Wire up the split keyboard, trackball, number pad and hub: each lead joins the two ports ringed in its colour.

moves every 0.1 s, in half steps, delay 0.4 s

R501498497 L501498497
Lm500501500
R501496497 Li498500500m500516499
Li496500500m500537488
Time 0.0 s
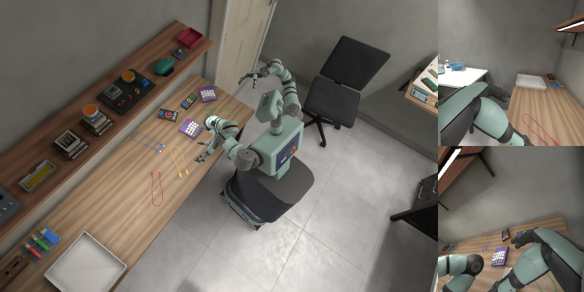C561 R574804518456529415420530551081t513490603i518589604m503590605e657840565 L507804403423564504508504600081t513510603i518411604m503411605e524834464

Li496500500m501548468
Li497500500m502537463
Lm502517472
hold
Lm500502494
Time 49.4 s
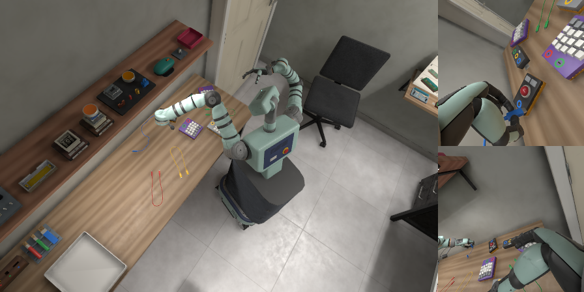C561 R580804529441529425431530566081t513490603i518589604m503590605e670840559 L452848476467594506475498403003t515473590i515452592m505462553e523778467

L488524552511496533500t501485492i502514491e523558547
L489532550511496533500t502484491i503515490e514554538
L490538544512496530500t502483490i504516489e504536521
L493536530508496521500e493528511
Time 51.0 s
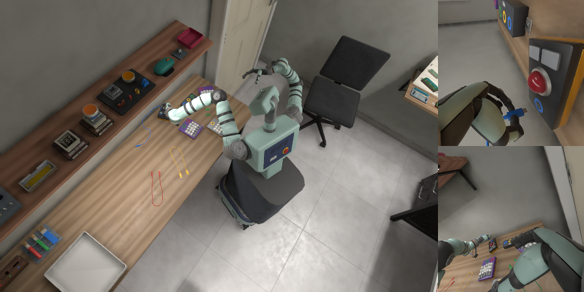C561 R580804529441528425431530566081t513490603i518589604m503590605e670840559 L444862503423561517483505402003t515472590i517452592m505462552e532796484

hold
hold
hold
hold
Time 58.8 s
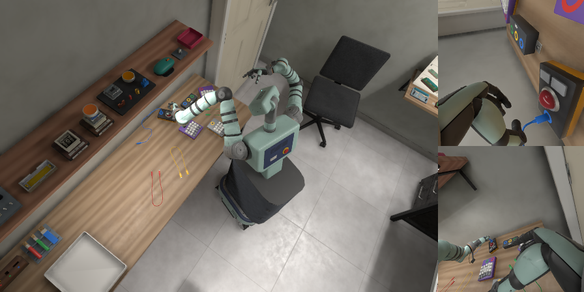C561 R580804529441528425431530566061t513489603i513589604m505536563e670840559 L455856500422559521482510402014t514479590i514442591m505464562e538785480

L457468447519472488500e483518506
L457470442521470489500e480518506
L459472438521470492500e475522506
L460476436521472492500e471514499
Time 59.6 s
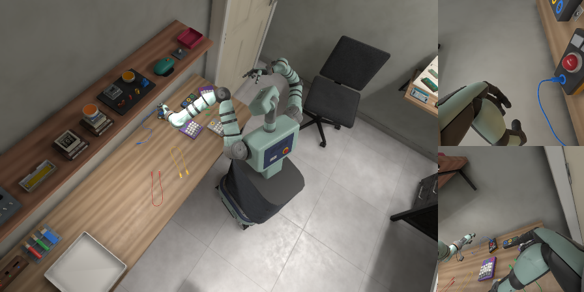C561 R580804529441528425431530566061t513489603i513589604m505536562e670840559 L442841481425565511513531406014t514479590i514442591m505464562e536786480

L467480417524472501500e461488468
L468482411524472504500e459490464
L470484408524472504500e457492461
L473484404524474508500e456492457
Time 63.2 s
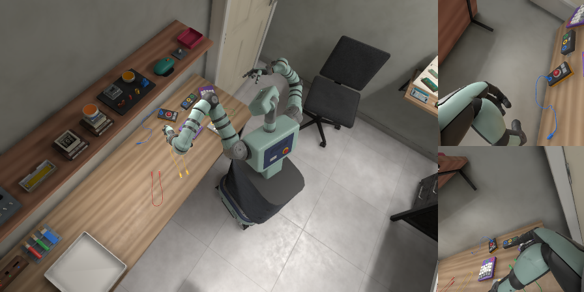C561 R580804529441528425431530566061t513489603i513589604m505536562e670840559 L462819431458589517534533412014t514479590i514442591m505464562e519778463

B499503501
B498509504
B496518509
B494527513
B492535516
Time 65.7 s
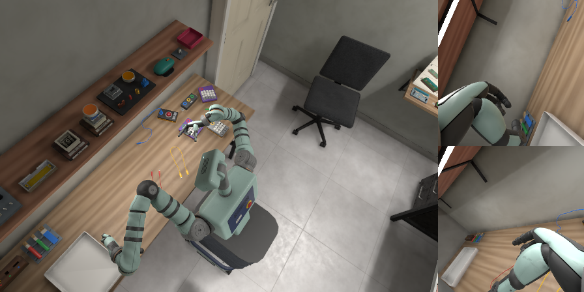C561 R491804419469529409413530539061t513489603i513589604m505536562e566840479 L412819288455589502561533428014t514479590i514442591m505464562e455779339

hold
hold
hold
hold
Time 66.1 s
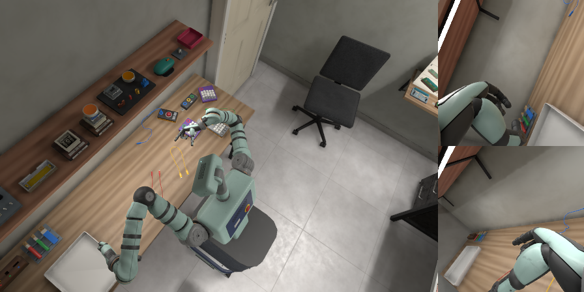C561 R488804415470528409413530538061t513489603i513589604m505536562e563840475 L411819283455589501562533429014t514479590i514442591m505464562e454779333

hold
R486510508503504501500t500502501i500498501
R466524517506510499500t500507501i500493501
R443534529512516497500t500510498i499489496
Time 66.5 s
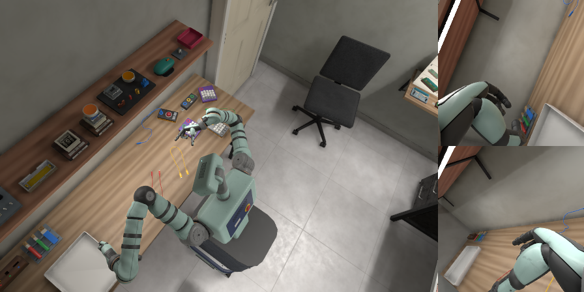C561 R488804415470529409413530538061t513489603i513589604m505536562e563840475 L411819283455589501562533429014t514479590i514442591m505464562e453779333

R423538539518524496500t500512494i500488492
R415536541522528493500i500491489
R417532540522530493500i500491488e459474495
R419532541523532495500t497499492i501490493e455480493
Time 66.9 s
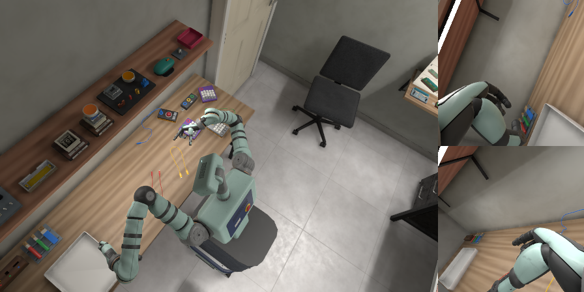C561 R484807417467530410414530541058t513491604i513586605m505536562e563840475 L412819283455589501562533429014t514479590i514442591m505464562e453779333

R423534539525534494500i501490496e451480490
R424538536525532494500t499499487
R425544535523532495500t499506492i500495500
R429556533523532495500t500510495i500496500
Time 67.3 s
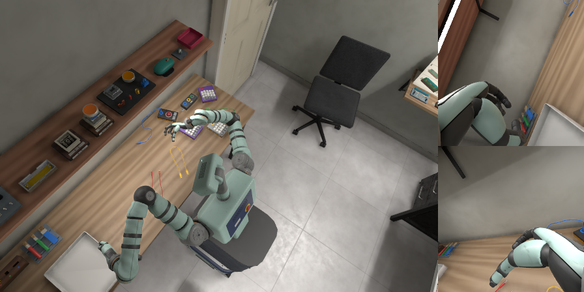C561 R466816427454545423425526561033t514508605i513571595m505536562e557835475 L411819283455589501562533429014t514479590i514442591m505464562e453779333

R432566531523530495500t501511497
R440578528521528496500t501507499e456500483
R449586525518524498500t500502499e464492485
R459592521515520498500e469492484
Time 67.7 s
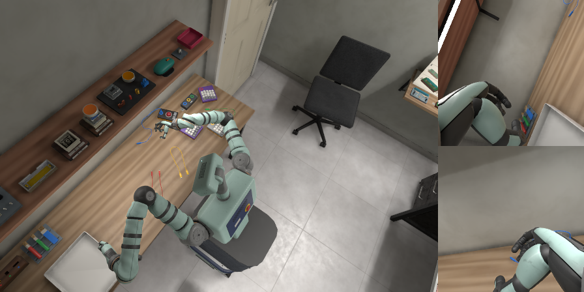C561 R448826436441559445442517580028t513508593i514561591m505536562e546831472 L411819283455589501562533429014t514479590i514442591m505464562e453779333

R467596516512516497500t500501500e469494484
R478598509508512497500t500501500i500498500e472486485
R484594508504508500500t501505499i501493498m500500498e471474483
R492568505503504501500t500501500i500499500m500501500e477474486
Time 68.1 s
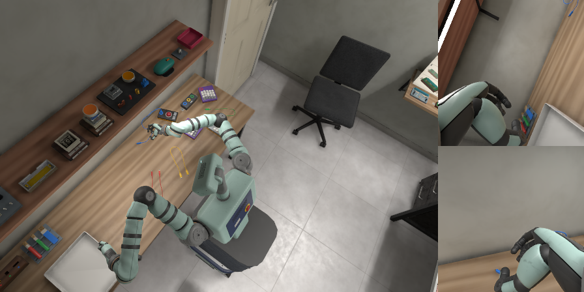C561 R434844443434568467460506591017t514518591i514559591m505536562e537830469 L411819283455589501562533429014t514479590i514442591m505464562e453779333

R499540503t501501500i500502500e484486489
R501518502e491494494
R503502501m500500501e492500495
hold
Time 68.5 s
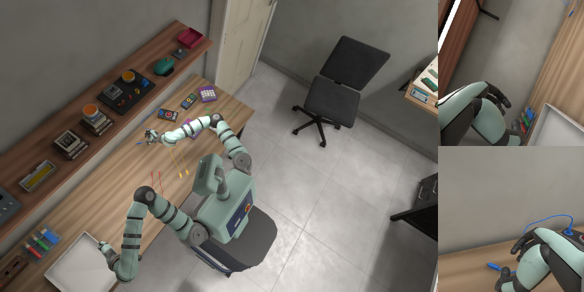C561 R428866446433570477468500595014t514519590i514556591m505536562e532826465 L411819283455589501562533429014t514479590i514442591m505464562e454779333

hold
hold
hold
R503494498
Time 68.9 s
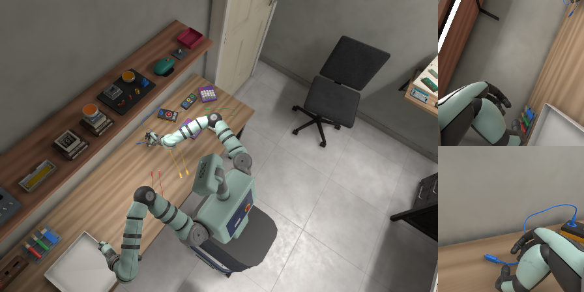C561 R427872447432570478469500595015t514521590i514558591m505537562e530824464 L411819283455589501562533429014t514479590i514442591m505464562e453779333

hold
R503494498
hold
hold
R490502499t500502500i500498500
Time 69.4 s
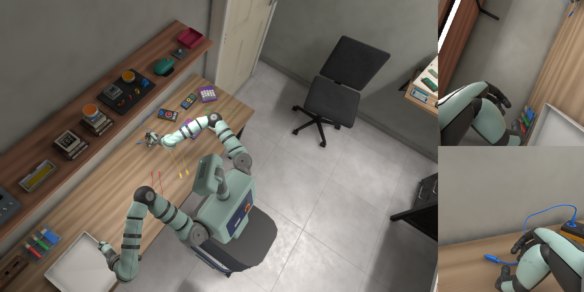C561 R427871446433570478469500595014t514521590i514558591m505537562e530824464 L411819283455589501562533429014t514479590i514442591m505464562e454779333

R477508500t500501500i500499500
R467512500500502500500t500504499i500497499m500500499
R464516499t500502500i500499500m500499500
R467520500500504500500t500502500i500498500m500500499
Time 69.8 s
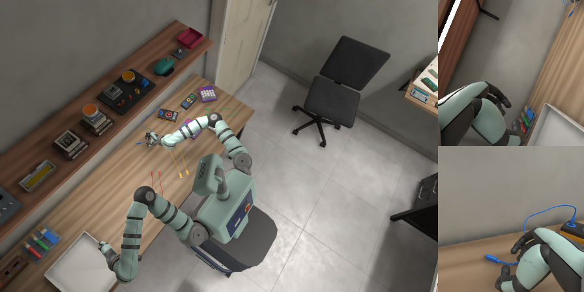C561 R427871446433570478469500595014t514521590i514558591m505537562e530824464 L411819283455589501562533429014t514479590i514442591m505464562e453779333

R471522499t500500501i500499501m500500501
R481518500t499500500i500499500m500501500
R493512500t500504499i501496499m500500498
R500508500t500500499i500499500m499500500
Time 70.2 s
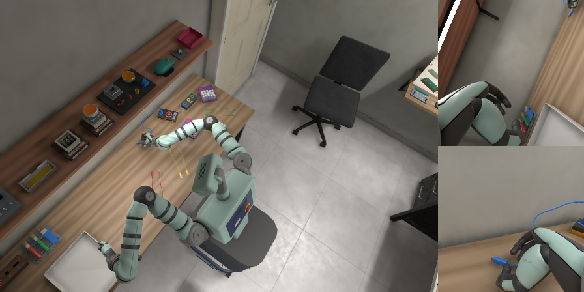C561 R419875446433571479470500595010t515523590i514556591m505536562e524827460 L411819283455589501562533429014t514479590i514442591m505464562e453779333

Rt500503499i500497499m500500499
Rt500503501i500497501m500500502
R502498499i500496501
R502498499501500502500i500496501
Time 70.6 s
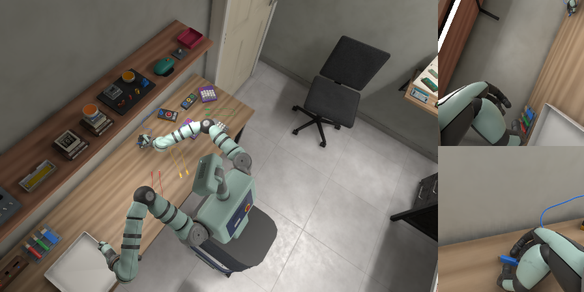C561 R415880447432571479471500596008t514525590i515554591m505537561e520830457 L411819283455589501562533429014t514479590i514442591m505464562e454779333

Rt500502500i500495500
Rt500502500i501495500
R503498501498500501500t500503500i501495500
R503498501499500503500t500504500i500500499e496498498
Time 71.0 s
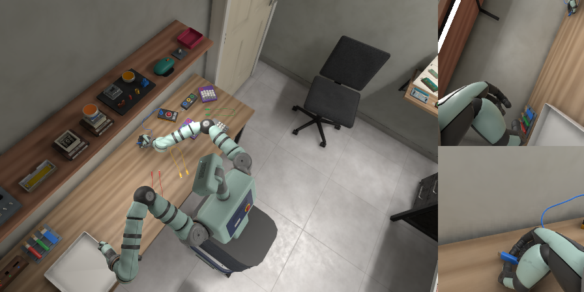C561 R415880446432571480471500596003t514528590i515551592m505536562e520831457 L411819283455589501562533429014t514479590i514442591m505464562e454779333

R503496501t500500499i500498499
R502490499t501503498i501495497m500500499
R502484499t501505497i502492497m500500497
R503474501i501493497
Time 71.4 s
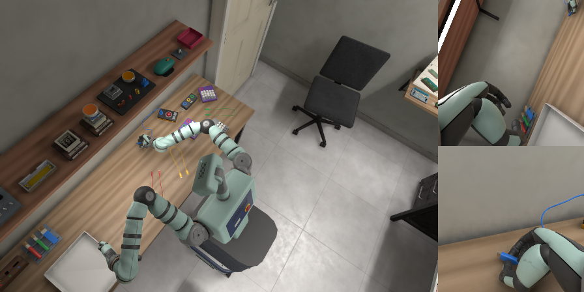C561 R415880447432570479471500596000t515530591i516546592m505536562e520831457 L411819283455589501562533429014t514479590i514442591m505464562e453779333

R504466500m500500497
R504460500t500503499i499496498m500500497
R502458499
R502472499i501496498m500500497
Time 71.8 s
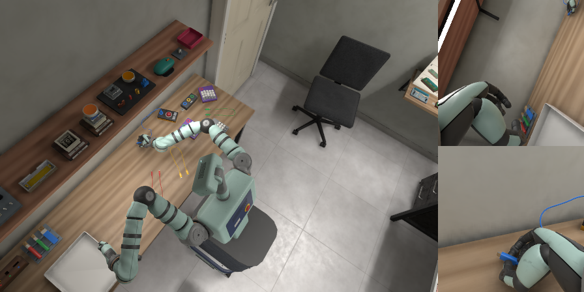C561 R415878446431570480471500596000t515530590i517545592m505537561e520829457 L411819283455589501562533429014t514479590i514442591m505464562e454779333

R503488501
hold
hold
hold
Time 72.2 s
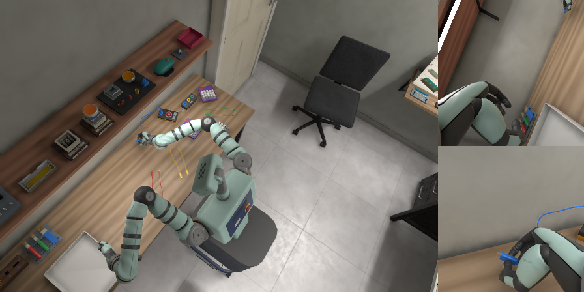C561 R415870446431570480471500596000t514530590i516545592m505537557e521825458 L411819283455589501562533429014t514479590i514442591m505464562e454779333

R508476505t501506497i501494497m500501499
R513452513502500499500t501508496i501493495
R520432528510498494500m500501498
R525424541523494488500i501492495
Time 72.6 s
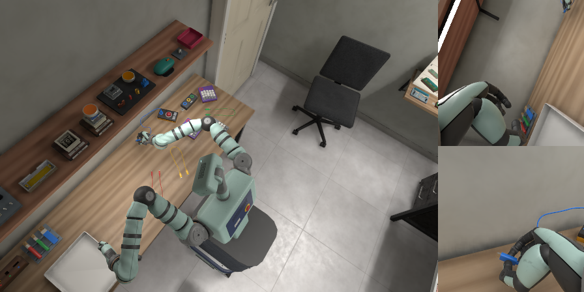C561 R415870447431570480471500596000t514530590i516545592m505537556e521824458 L411819283455589501562533429014t514479590i514442591m505464562e454779333

R527430547530492484500
R526444550531492481500
R527456551529494479500
R530462552529494479500m500500499
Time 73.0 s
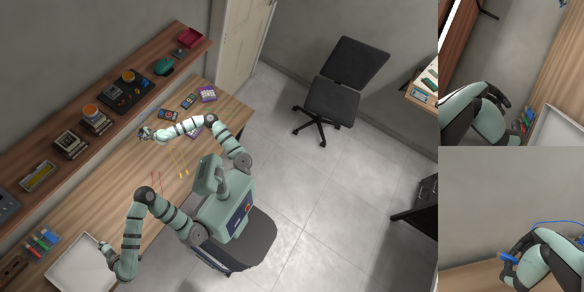C561 R418859451434573483470495595000t514530590i516545592m505538554e524818459 L411819283455589501562533429014t514479590i514442591m505464562e454779333

R533468553531494478500t502510495i499491494
R534472554531494478500t502509496i499491495
R536476553528494477500t502511495i500490494
R537480555527494476500t502512494i501488493
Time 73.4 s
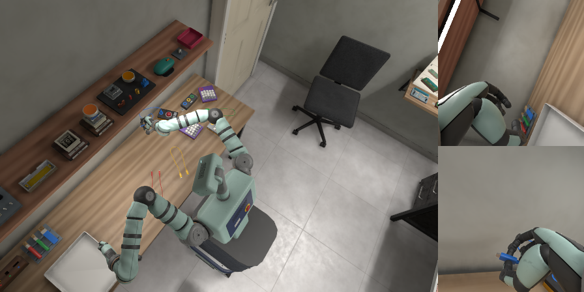C561 R424849463446584498463479590000t514530590i519545592m505538553e529808460 L411819283455589501562533429014t514479590i514442591m505464562e453779333

R540484555529494475500t503514492i503487491
R541488554528496473500t503515491i503486490
R545490557526496474500t503517490i504485489
R545494557525496472500
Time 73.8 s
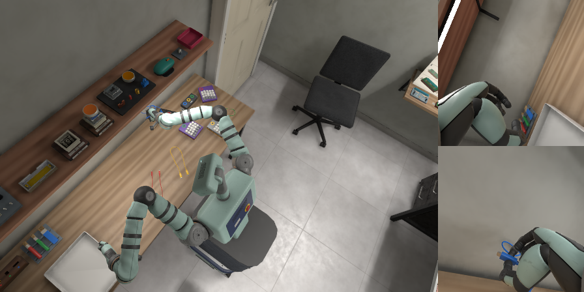C561 R432844476461591515453466582000t515530590i516545592m505538553e534801461 L411819283455589501562533429014t514479590i514442591m505464562e454779333

R548496557525496472500
R549498556524498471500
R553502554523498469500
R555504553521498470500t502515491i503487490
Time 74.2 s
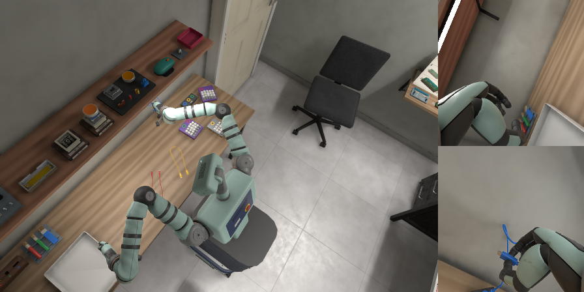C561 R441842489478592533443460572000t515531590i516544592m505538553e538797462 L411819283455589501562533429014t514479590i514442591m505464562e454779333

R555508553521498470500t502513493i503488492
R557512554520498468500t502509496i502492495
R561516552519500467500t501508496i501493496
R561520549519500467500
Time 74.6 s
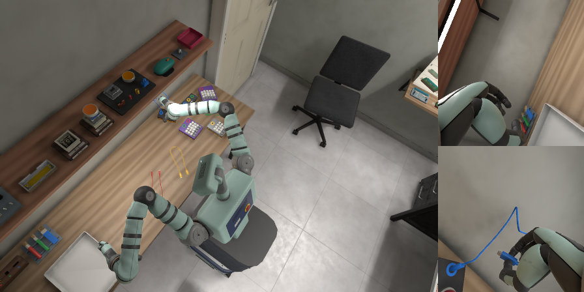C561 R453843502498587549432463563000t515531590i516544592m505538553e543795463 L411819283455589501562533429014t514479590i514442591m505464562e453779333

R562528546516500466500t501508496
R564534545514500465500
R563544541512500466500
R556550533511500469500
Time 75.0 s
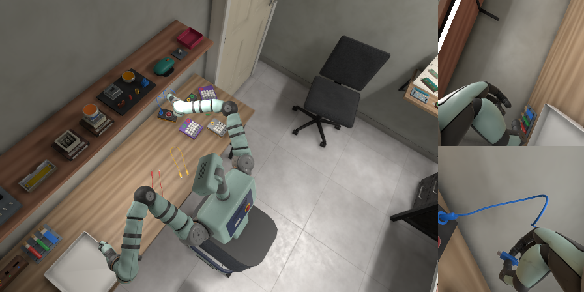C561 R466846514517577562423471557000t515530590i516545592m505538553e547795465 L411819283455589501562533429014t514479590i514442591m505464562e453779333

R538544523507500481500
R520532513
R510514505
R504502500
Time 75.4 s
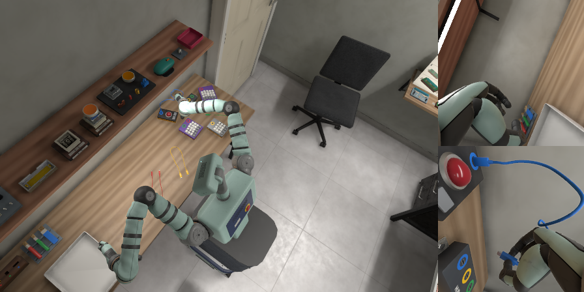C561 R480855525535563569417486554000t515530590i516545592m505538553e550797466 L412819283455589501562533429014t514479590i514442591m505464562e454779333

hold
hold
hold
hold
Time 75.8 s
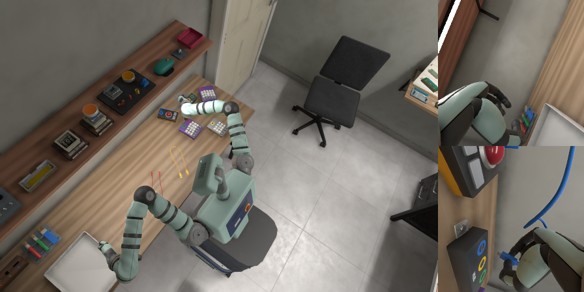C561 R484861528538559571416489554000t515530590i516545592m505538553e551799468 L411819283455589501562533429014t514479590i514442591m505464562e454779333

hold
hold
hold
hold
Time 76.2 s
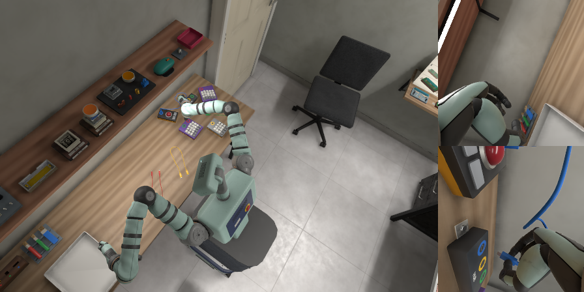C561 R484861528538560571416489554000t515530590i516545592m505538553e550800468 L411819283455589501562533429014t514479590i514442591m505464562e454779333

R500510500501504494500
R499522503503508489500
R498522501504506491500
R501518497501502494500
R503508498
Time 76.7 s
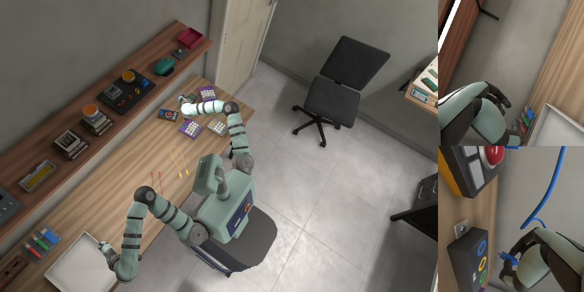C561 R484861528539559571417490554000t515530590i516545592m505538553e550800468 L412819283455589501562533429014t514479590i514442591m505464562e454779333

hold
hold
hold
R501500497
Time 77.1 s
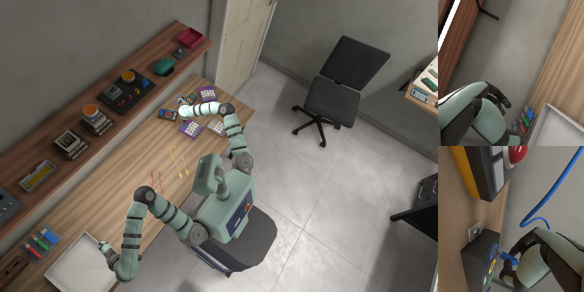C561 R484867528545556570418494557000t515530590i516545592m505538553e545802467 L411819283455589501562532429014t514479590i514442591m505464562e453779333

R501502497500498500500
R502504499
R502502499
R501500497
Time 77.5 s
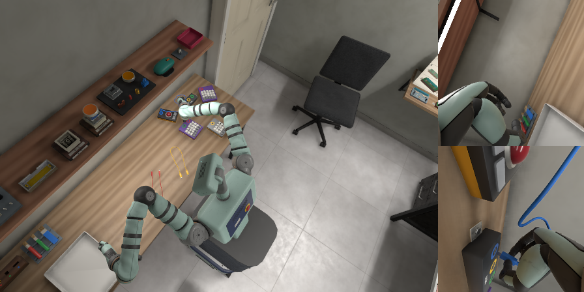C561 R484867528545556570418494557000t515530590i516545592m505538553e545802467 L412819283455589501562533429014t514479590i514442591m505464562e454779333

Ri502492495
Rt502510495i502490494
Rt502512494i502489493
Rt502515491i503486490
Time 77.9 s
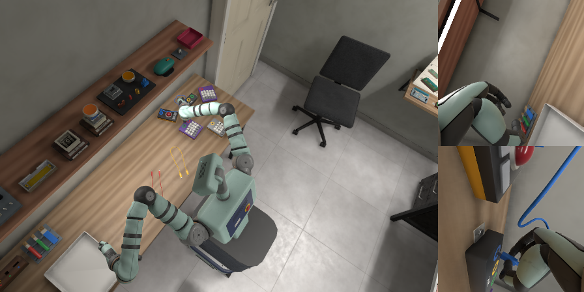C561 R484868528544556570418494556000t515530590i516545592m505538553e545803467 L412819283455589501562533429014t514479590i514442591m505464562e454779333

R502500496t503518489i504483487
R501502494t504518488i504482486
R500504493t504519488
R502504492
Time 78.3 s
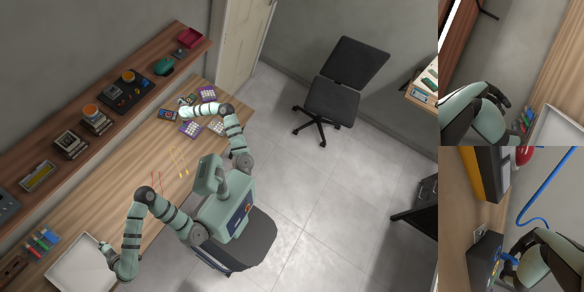C561 R483868528544556570418494556000t514531590i516545592m505538553e545803467 L411819283455589501562533429014t514479590i514442591m505464562e453779333

R502508492
R503514493
R503516493
R503518493
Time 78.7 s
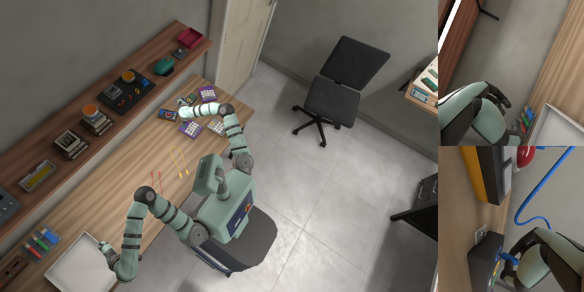C561 R483868527544556570418494556000t514531590i516545592m505538553e544803467 L412819283455589501562533429014t514479590i514442591m505464562e453779333

R502520492
R502520492
hold
hold
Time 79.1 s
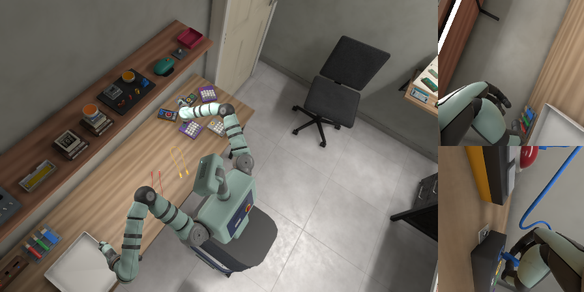C561 R484869527544556570418493557000t512532590i516545592m505538553e544804467 L412819283455589501562533429014t514479590i514442591m505464562e453779333

R502512492
hold
hold
R500504493t506517489
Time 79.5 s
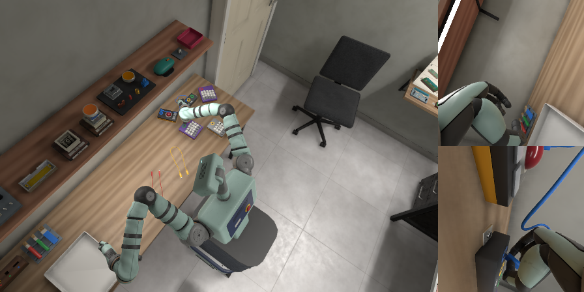C561 R484871527544556570418493557000t511533590i516546592m505538553e544804467 L412819283455589501562533429014t514479590i514442591m505464562e453779333

R499502494t506516490i504482487
R497500492
R496498490t506515490i504483488
R497498488
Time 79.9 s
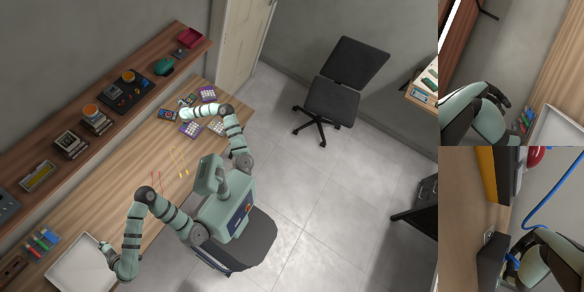C561 R484871527544557570418493557000t511533590i516546592m505538553e544805467 L412819283455589501562533429014t514479590i514442591m505464562e453779333

R497500488t506515491
Ri504483489
hold
hold
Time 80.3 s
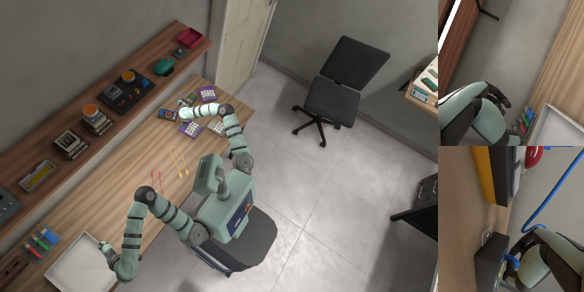C561 R484871527544556570418494557000t511532590i516545592m505538553e544804467 L412819283455589501562533429014t514479590i514442591m505464562e453779333

R498500489t506512492i503485490
R497500488t506511493i503487491
R496500486t505510494i503487492
Rt505509495i503488492
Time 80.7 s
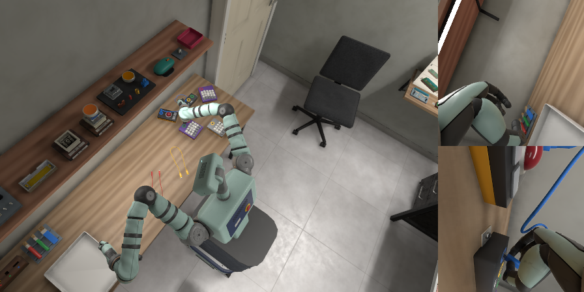C561 R484870527544556570418494557000t510532590i516545593m505538553e544804467 L412819283455589501562533429014t514479590i514442591m505464562e454779333

R495502489
Rt504508496i503488492
hold
Rt504507496
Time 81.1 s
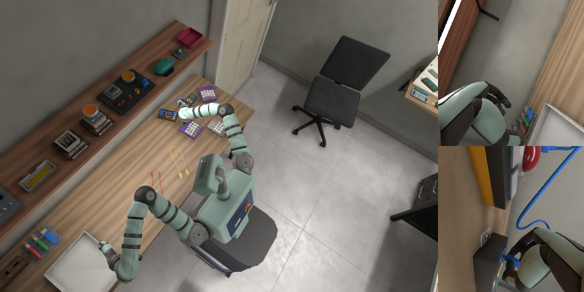C561 R483870526544556570418494557000t512532590i515546594m505538553e544804467 L412819283455589501562533429014t514479590i514442591m505464562e453779333

Rt504509495i503486490
R501500494t504514491i504482486m500500501
R501498497t505515491i505481485
R501496497
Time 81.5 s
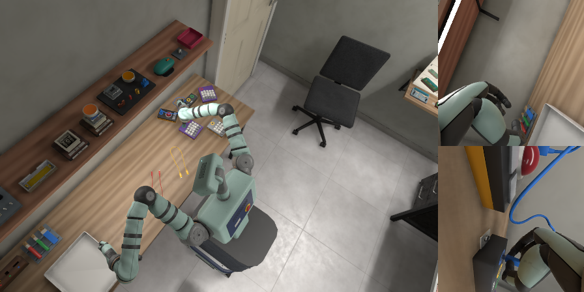C561 R483870526544556570418494556000t512532590i515547594m505538552e543804467 L412819283455589501562533429014t514479590i514442591m505464562e453779333

R502492496
R504490500t504516490
R505490504t503514492i504484488m500500499
Rt503510495i503488492
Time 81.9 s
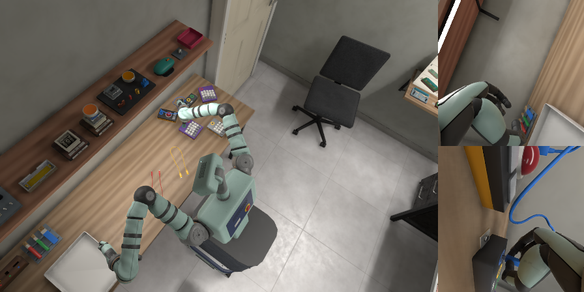C561 R483870526544556570418494556000t512532590i515546594m505538553e543804467 L411819283455589501562533429014t514479590i514442591m505464562e453779333

Rt502507497i502490494
hold
hold
Rt502508496
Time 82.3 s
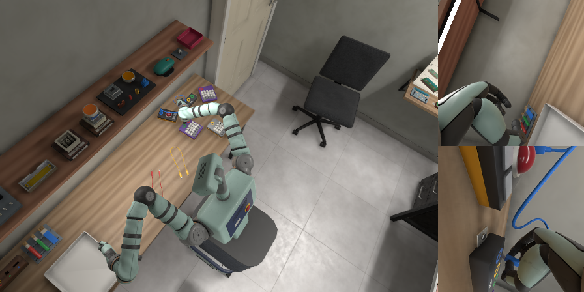C561 R483869526544556570418494556000t512532590i516545593m505538553e544803467 L412819283455589501562533429014t514479590i514442591m505464562e454779333

hold
R503498501
R502500503
R500504504
